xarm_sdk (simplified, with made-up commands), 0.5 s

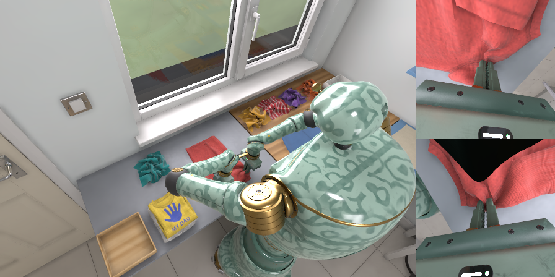R 321 -48 22, -7 9 -99, 100 -1 -7, 6. L 320 132 19, -8 19 -98, -100 0 8, 3. Base. Camera -31 490 1049, 49 -37 -79, -55 -83 5
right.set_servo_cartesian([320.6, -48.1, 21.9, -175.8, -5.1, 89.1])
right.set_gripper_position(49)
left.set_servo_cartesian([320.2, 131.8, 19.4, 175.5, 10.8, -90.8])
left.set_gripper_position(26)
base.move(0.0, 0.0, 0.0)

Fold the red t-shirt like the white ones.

right.set_servo_cartesian([313.2, -48.6, 20.5, -179.4, -4.9, 89.4])
right.set_gripper_position(358)
left.set_servo_cartesian([320.3, 131.8, 18.8, 175.5, 10.8, -90.8])
left.set_gripper_position(0)
base.move(0.2, 0.0, 0.0)
